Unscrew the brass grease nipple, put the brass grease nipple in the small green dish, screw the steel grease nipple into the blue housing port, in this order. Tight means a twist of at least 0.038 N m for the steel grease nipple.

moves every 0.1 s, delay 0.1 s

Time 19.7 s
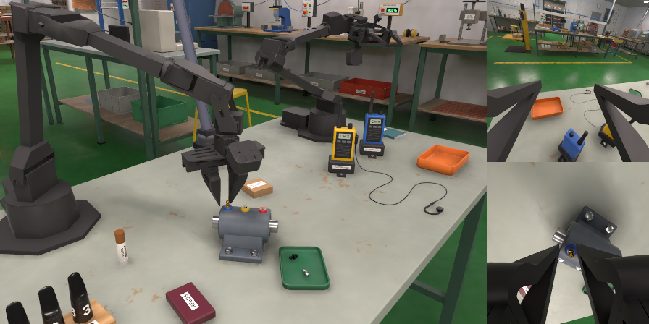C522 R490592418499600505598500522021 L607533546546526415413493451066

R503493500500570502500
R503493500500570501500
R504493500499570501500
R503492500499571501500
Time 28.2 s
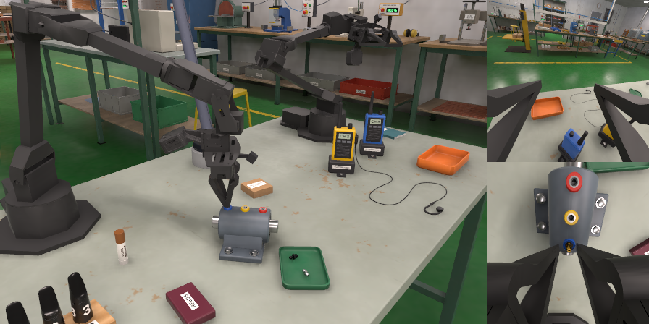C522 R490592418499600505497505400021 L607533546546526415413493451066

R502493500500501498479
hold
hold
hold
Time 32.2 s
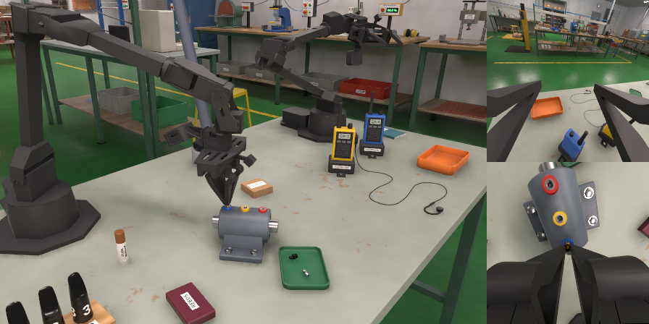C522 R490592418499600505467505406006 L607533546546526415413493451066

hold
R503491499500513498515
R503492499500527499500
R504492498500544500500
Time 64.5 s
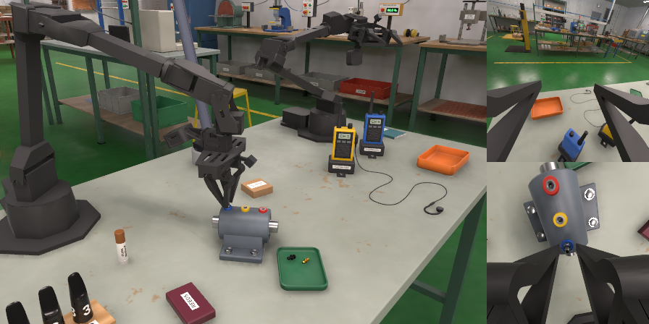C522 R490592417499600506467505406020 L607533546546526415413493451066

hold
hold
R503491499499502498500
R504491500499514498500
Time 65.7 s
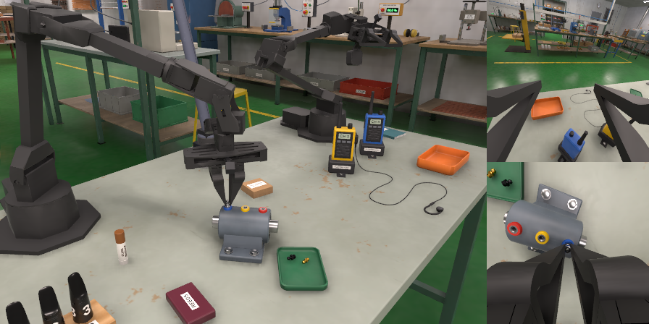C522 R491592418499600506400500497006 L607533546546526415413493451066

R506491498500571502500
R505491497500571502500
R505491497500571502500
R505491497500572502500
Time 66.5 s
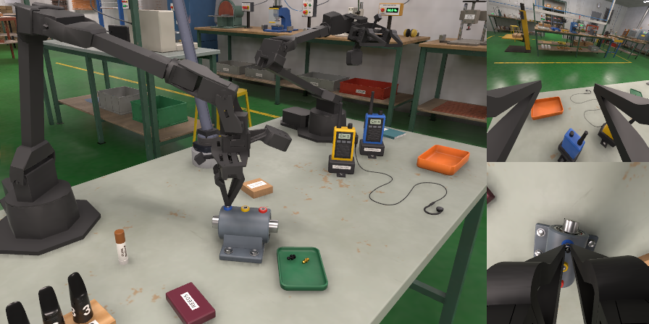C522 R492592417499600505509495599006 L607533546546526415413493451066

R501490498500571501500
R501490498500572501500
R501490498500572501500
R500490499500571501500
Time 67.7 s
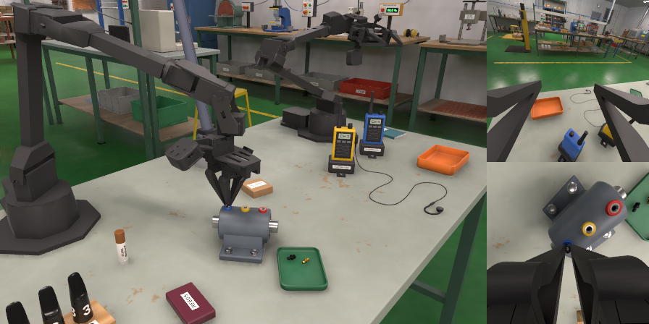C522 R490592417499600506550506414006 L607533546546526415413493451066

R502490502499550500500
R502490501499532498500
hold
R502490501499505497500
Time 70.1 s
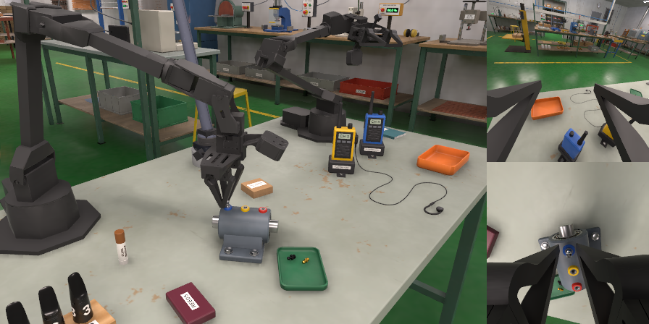C522 R490592417498600505508495600021 L607533546546526415413493451066

R505490500500429493500
R505490500500429493500
R505490499499429493500
R505490499499429493500
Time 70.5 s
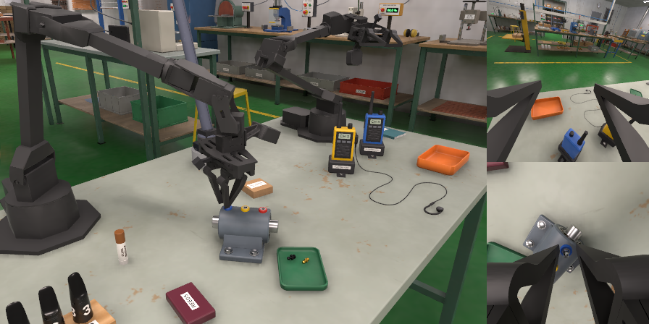C522 R490592417498600506431495572021 L607533546546526415413493451066

R505490499499429493500
R505490500499429493500
R505490500499429493500
R505490500500429493500
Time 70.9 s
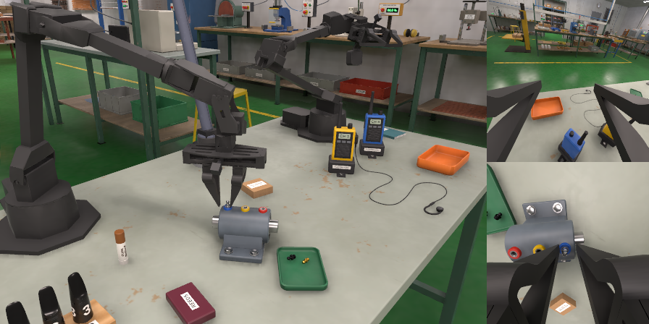C522 R490592417499600505400499497021 L607533546546526415413493451066

R504490500500428493500
R504490500500430493500
R504490500499438494500
R504490500499450494500
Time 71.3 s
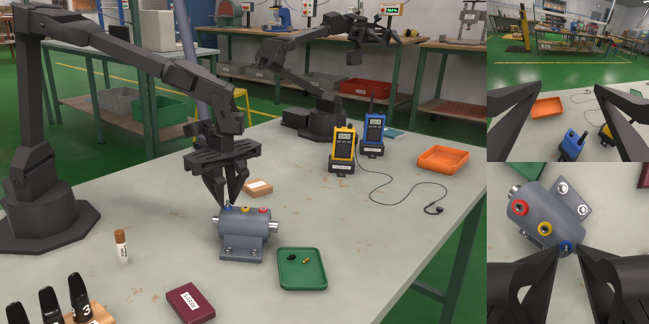C522 R490592417499600506435503424021 L607533546546526415413493451066

R504490500499468495500
hold
hold
R504490500499498497479
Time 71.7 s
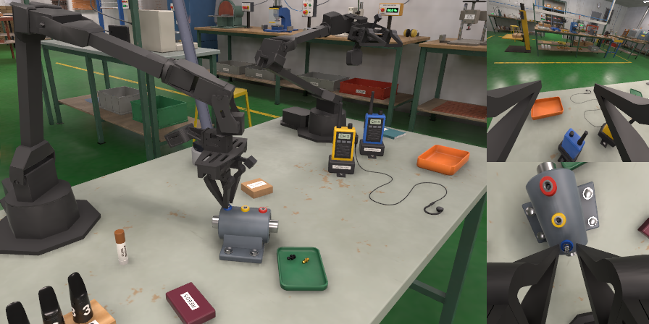C522 R490592417499600505466505406021 L607533546546526415413493451066

hold
hold
hold
hold
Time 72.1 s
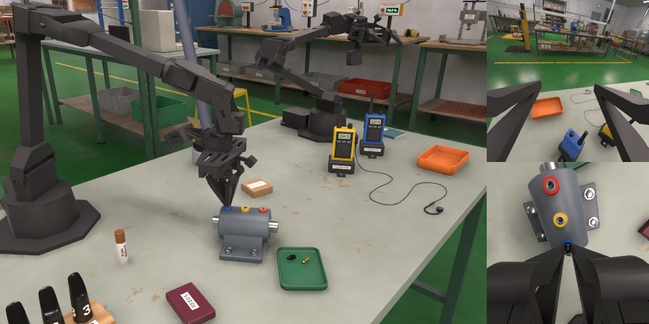C522 R490592417499600505466504406007 L607533546546526415413493451066

hold
R504490499500502497500
R505491500500514498500
R505492501500531499500
R506492502500549500500
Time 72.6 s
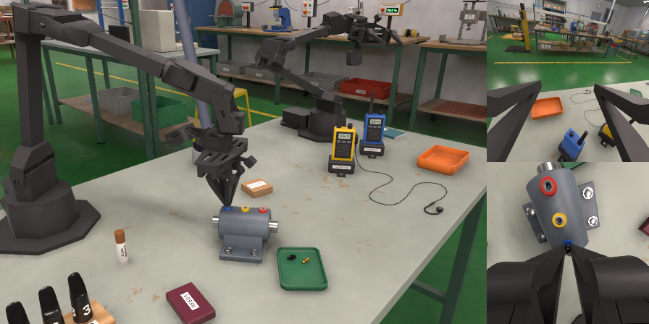C522 R490592418499600505453504412007 L607533546546526415413493451066

R506492502499562501500
R506492501499568501500
R506492501499570501500
R506492500500570501500
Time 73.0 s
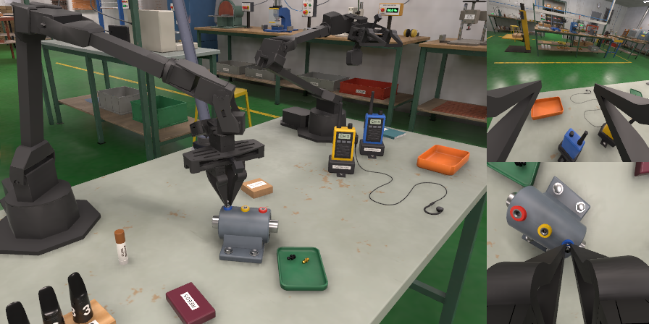C522 R490592418499600505405501469007 L607533546546526415413493451066

R506492500500570502500
R506492499500570502500
R506492497500571502500
R505492497500571502500
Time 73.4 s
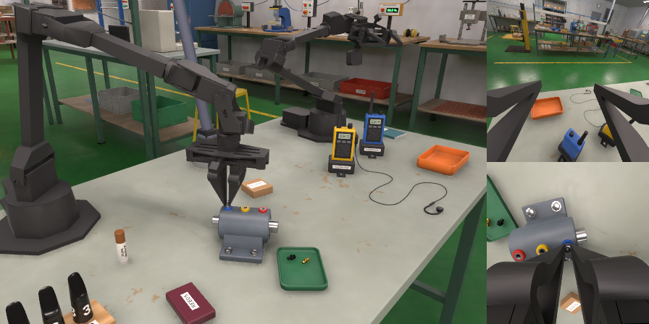C522 R491592418499600505413497549007 L607533546546526415413493451066

R505492497500571502500
R504492497500571502500
R503492497500572502500
R503492497500572502500
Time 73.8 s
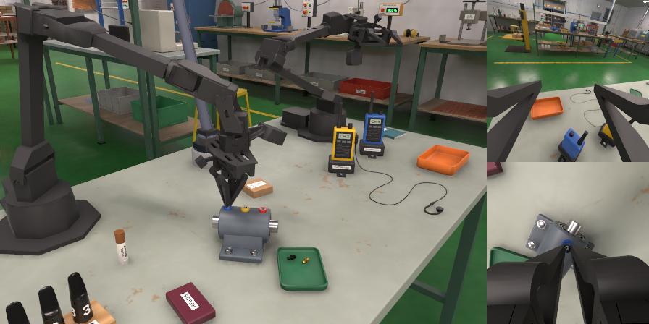C522 R492592417499600505478495597007 L607533546546526415413493451066

R502492497500571502500
R501491498500571502500
R500491498500571501500
R500491499500572501500
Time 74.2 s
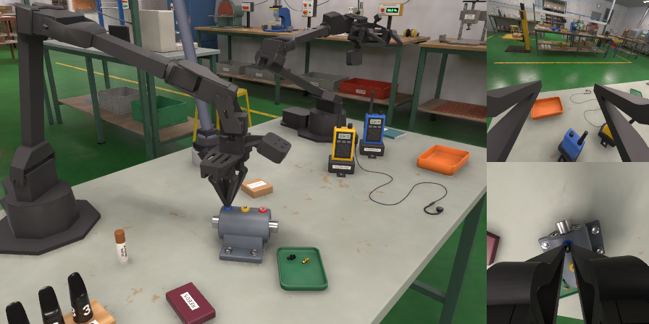C522 R491592417499600505558496581007 L607533546546526415413493451066

R500490499500571501500
R500490499500571501500
R500490500500571501500
R500491501500571501500
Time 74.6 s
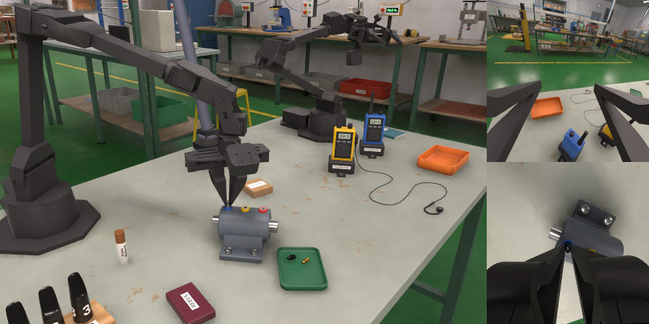C522 R491592416499600505599501511007 L607533546546526415413493451066

R501491501500571500500
R501491502500571500500
R501491503500570500500
R502491503500570501500
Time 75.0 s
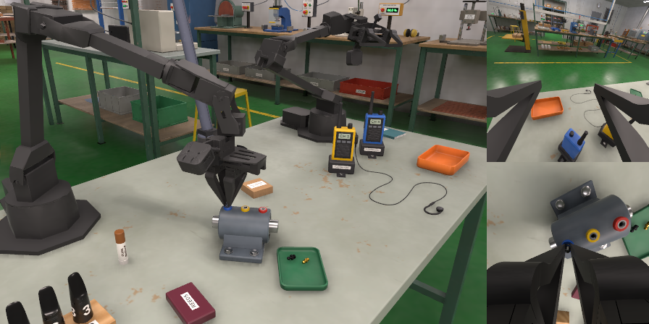C522 R490592416499600505574504433007 L607533546546526415413493451066

R502490503500569501500
R502490503500561500500
R503490503500550500500
R503490502499532498500
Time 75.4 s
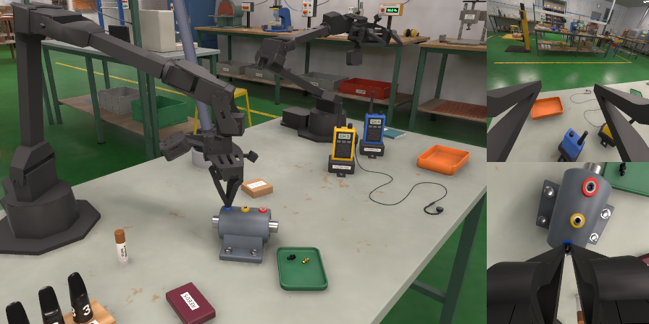C522 R490592417499600506510506401007 L607533546546526415413493451066

hold
R503490502499505497500
hold
R503490501499498497514
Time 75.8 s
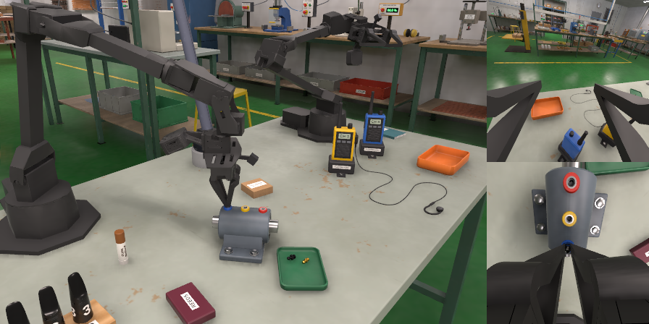C522 R490592417499600506496506400007 L607533546546526415413493451066

R503490501499486496500
R503490500499469496500
R504489500500450495500
R504489500500437494500
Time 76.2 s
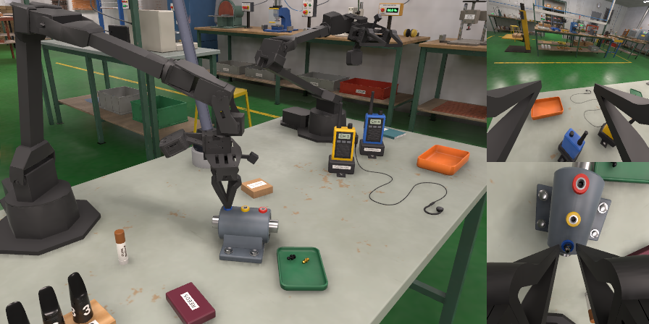C522 R490592417498600505525506403021 L607533546546526415413493451066

R504489500500431493500
R505490499500429493500
R505490499500428492500
R505490499499427492500
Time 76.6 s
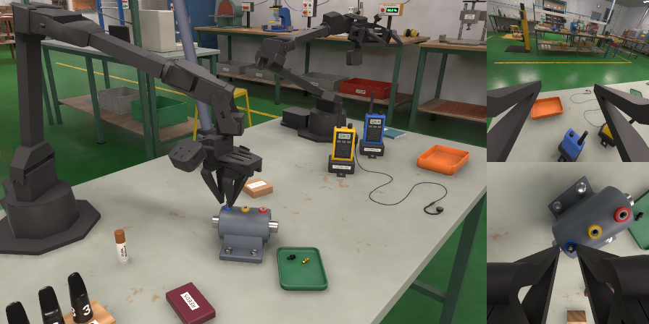C522 R490592417498600506588504454021 L607533546546526415413493451066

R505490499499427493500
R504490499499427493500
R504490499499427493500
R504489500500427493500
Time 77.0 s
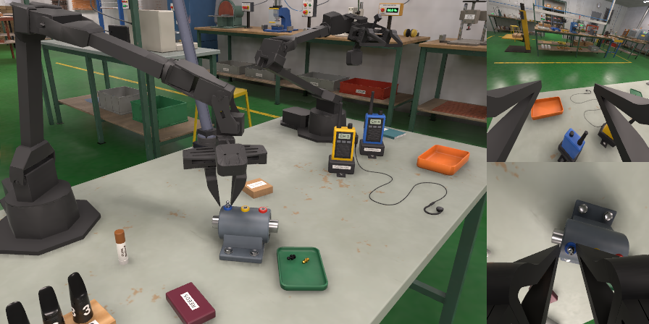C522 R490592417498600505593499537021 L607533546546526415413493451066

R504489500500427493500
R504489500500427493500
R504490499499427493500
R504490499499427493500
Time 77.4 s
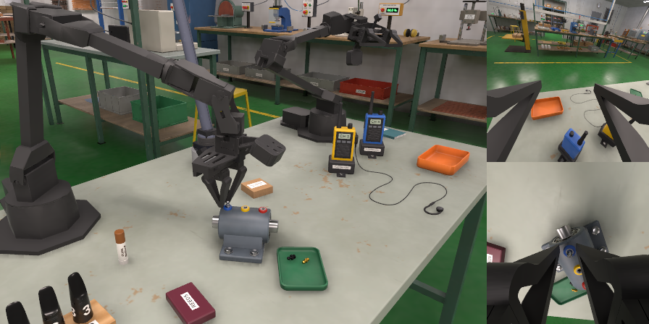C522 R490592417498600506532495595021 L607533546546526415413493451066

R504490499499427493500
R504489500500427493500
R504489500500427493500
R504490500500427493500
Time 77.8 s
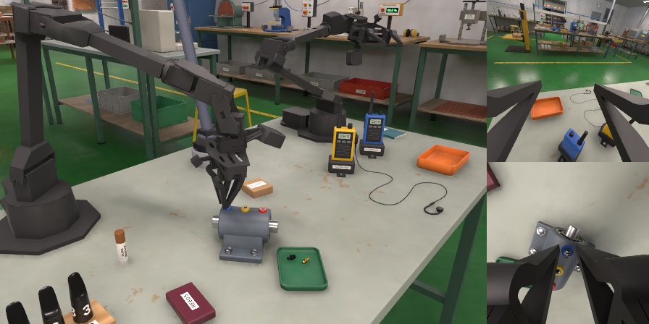C522 R490592417498600505448494585021 L607533546546526415413493451066

R505490499500427493500
R505490499500427493500
R505490499500427493500
R505490499500427493500
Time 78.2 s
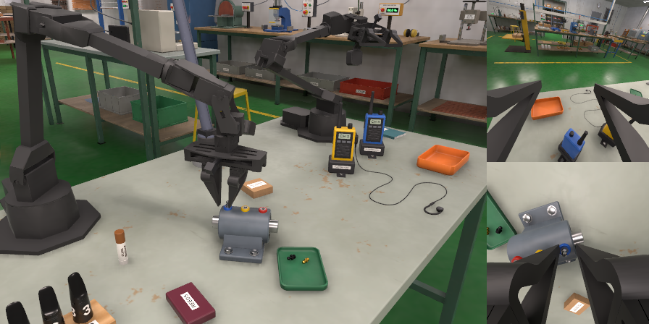C522 R490592417498600506401497516021 L607533546546526415413493451066

R505490499500427493500
R505490499500429493500
R505490499500437493500
R505490499499448494500
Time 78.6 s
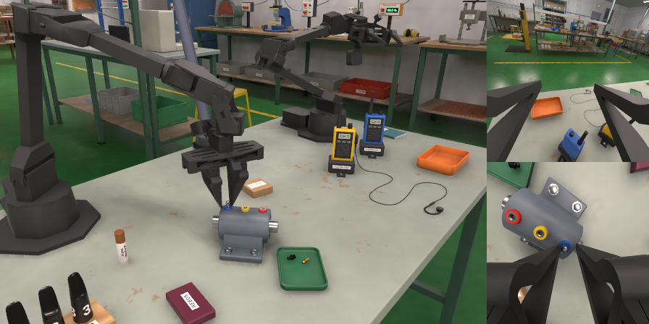C522 R490592417498600506422502437021 L607533546546526415413493451066

R505490499499467495500
hold
R505490500500494496500
hold
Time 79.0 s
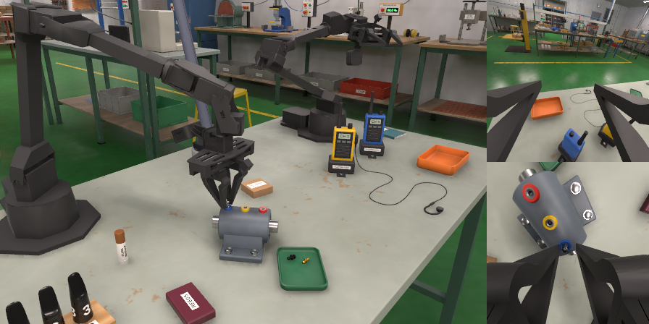C522 R490592417498600505443503418021 L607533546546526415413493451066

hold
R505490500499500496480
hold
hold
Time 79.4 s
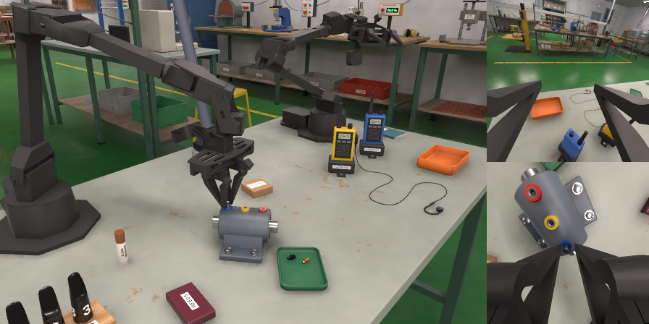C522 R490592417499600506443504418009 L607533546546526415413493451066

R503490499499500497500
R503490498
hold
R503490498499502498500
R504491500499515499500
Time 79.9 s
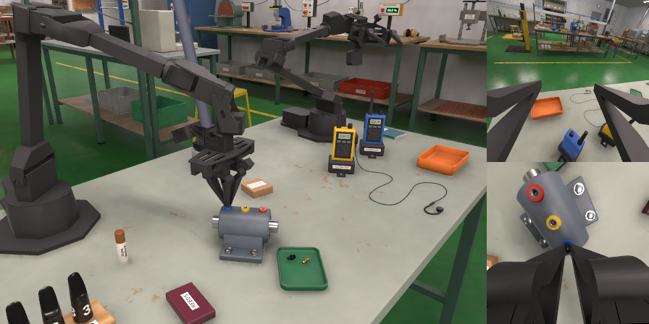C522 R490592418499600506444504418006 L607533546546526415413493451066

R505492502499530500500
R506492502499548501500
R506492502499561501500
R507492502499569502500
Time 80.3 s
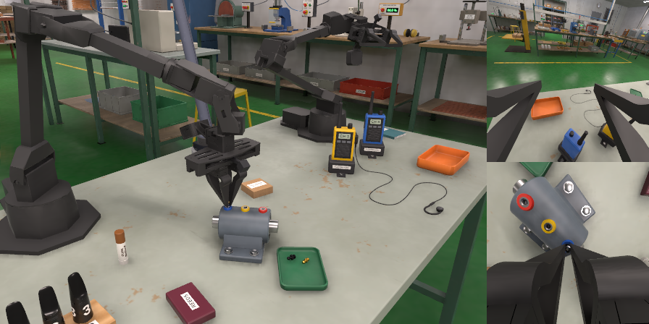C522 R490592418498600505416502445006 L607533546546526415413493451066

R507492501499572502500
R507492500500573502500
R506492498499573501500
R506492498499573501500
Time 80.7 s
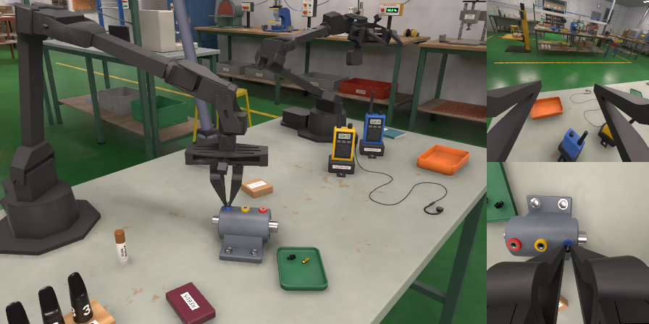C522 R491592418498600505404497527006 L607533546546526415413493451066

R506492497499573501500
R505492497500573501500
R505492497500573501500
R504492497500574502500
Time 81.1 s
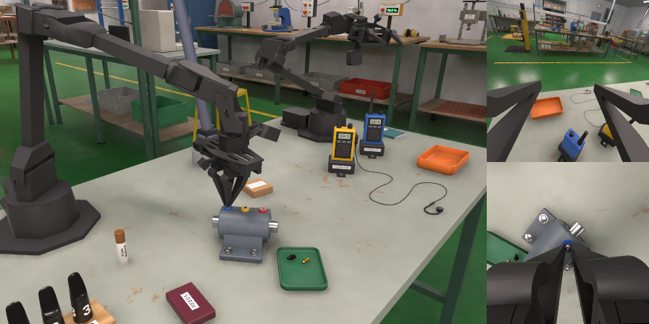C522 R492592417499600505458495590006 L607533546546526415413493451066

R504492497500574502500
R503491497500573501500
R501490498500573501500
R501490498500574501500
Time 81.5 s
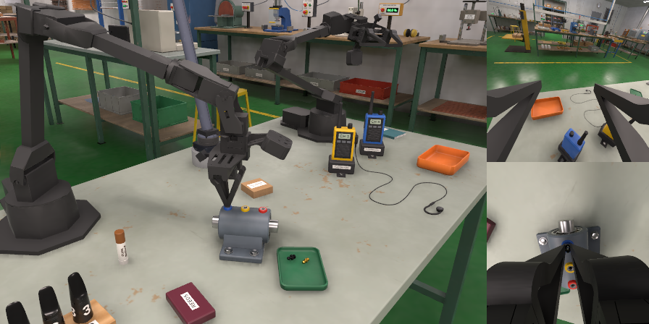C522 R492592417499600505542496591006 L607533546546526415413493451066

R501490498500574501500
R500490499500573501500
R501490499500573500500
R501490500500574500500
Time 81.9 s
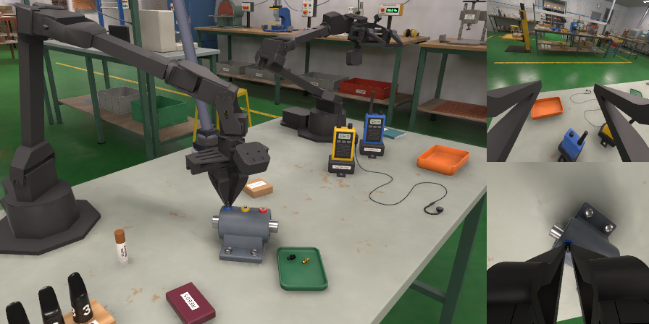C522 R491592416498600505596500527006 L607533546546526415413493451066

R501491500500574500500
R501491502500573500500
R502491503500572501500
R502491503500573501500
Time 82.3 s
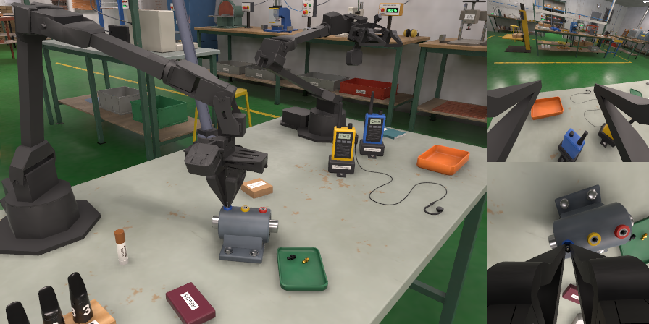C522 R490593416499600505583504444006 L607533546546526415413493451066

R502491503500571501500
R503491503499563500500
R503491502499551499500
R503491502499533498500
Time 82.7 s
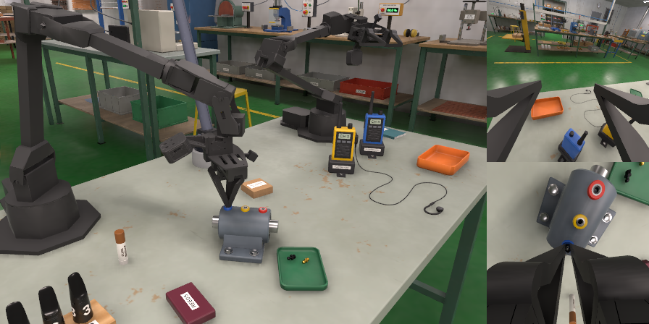C522 R490593417498600506517506402006 L607533546546526415413493451066

hold
hold
hold
R504491501499485496515
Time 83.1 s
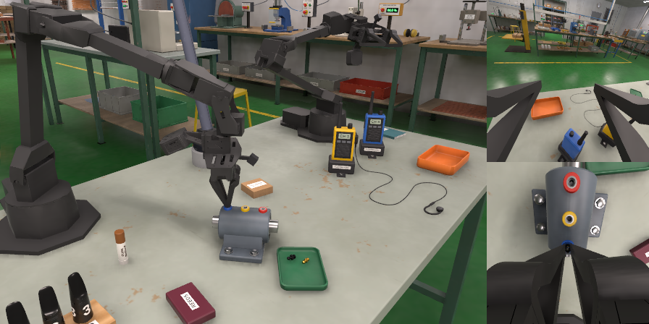C522 R490593417499600506496506400006 L607533546546526415413493451066

R505491501499469495500
R505491501499449495500
R505491501500437494500
R506491501500429494500
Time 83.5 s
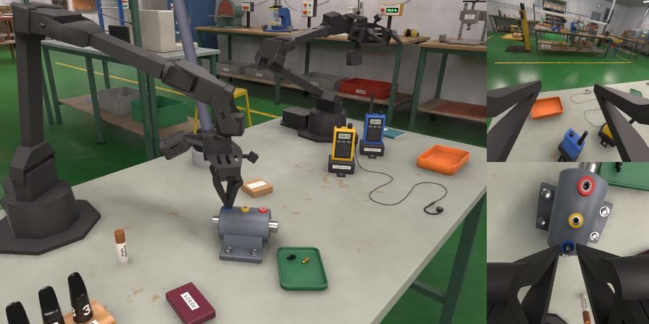C522 R490593417499600505534505406021 L607533546546526415413493451066

R508492501500427494500
R508492501500426493500
R508494501500426494500
R508494501500426494500
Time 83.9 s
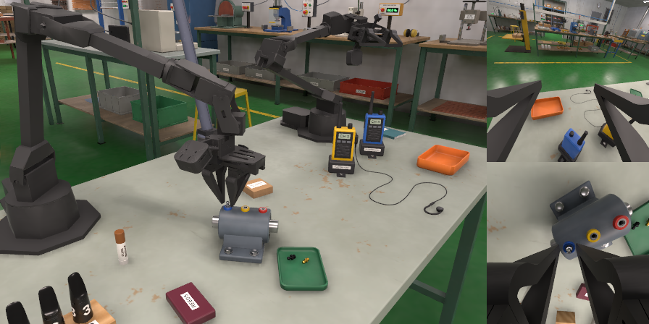C522 R490592417499600506593503464021 L607533546546526415413493451066

R508494501500426494500
R507493501500426493500
R507493501500426493500
R507493502500426493500
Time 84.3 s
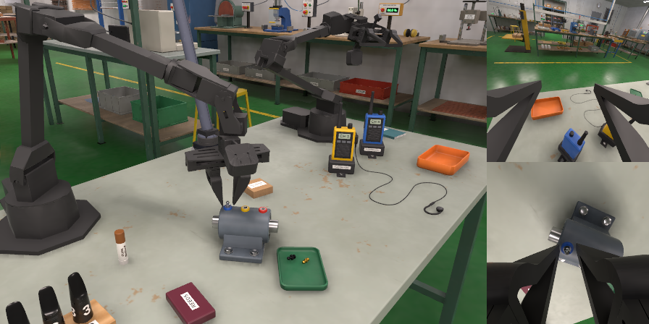C522 R491592417498600506587499549021 L607533546546526415413493451066

R506493502499428493500
R506493501499436494500
R506493501499447495500
R506493501500466496500
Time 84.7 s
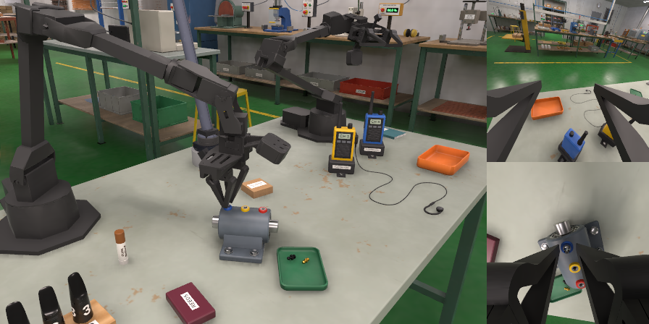C522 R491592417499600506526495597021 L607533546546526415413493451066

hold
hold
hold
R505493501499499497479
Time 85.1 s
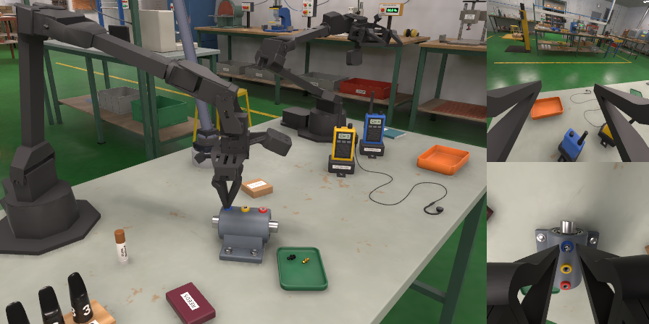C522 R491592417498600506505494600021 L607533546546526415413493451066

hold
hold
R505493501
R505493501500499498500
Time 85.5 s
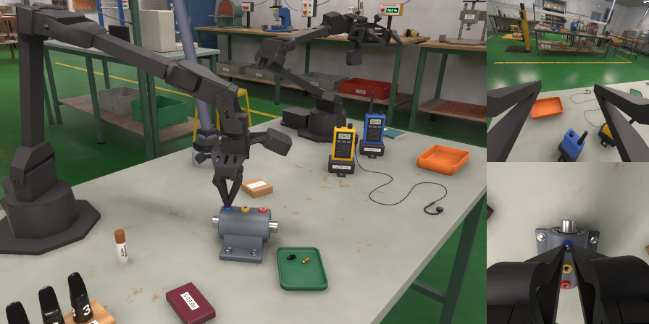C522 R492592417499600505505495600006 L607533546546526415413493451066

hold
R505493501500501498500
R505492500500514498500
R504492498500531499500
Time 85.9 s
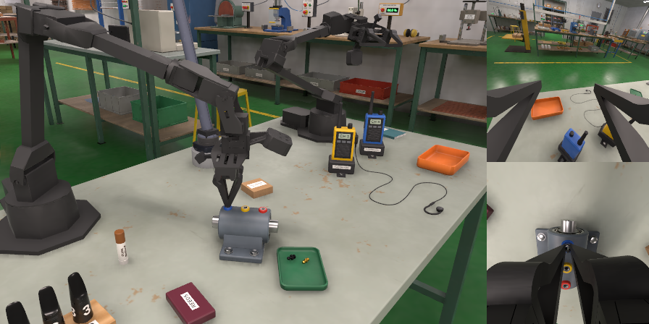C522 R492592417499600505505495600006 L607533546546526415413493451066

R503491498500549500500
R502491498500562500500
R501490498500569501500
R501490498500572501500
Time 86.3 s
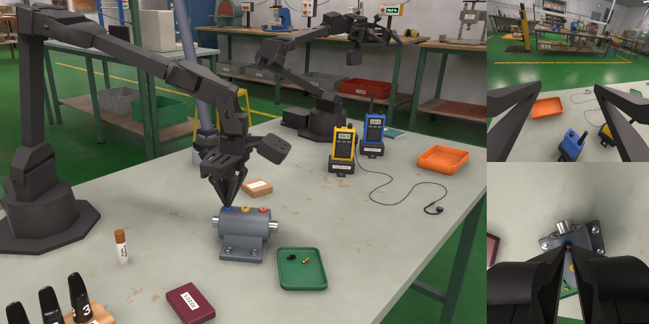C522 R491592417499600505559496581006 L607533546546526415413493451066

R501490498500572501500
R501491499500571500500
R501491499500565500500
R501491499500558500500
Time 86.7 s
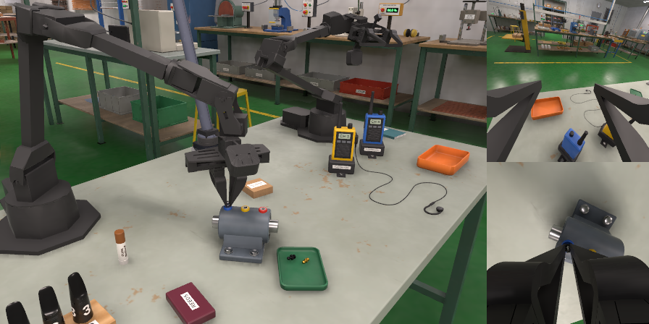C522 R491593416498600506599501511006 L607533546546526415413493451066

R502491500500547499500
R502491500500537499500
R502491500499528498500
R503491500499521498500
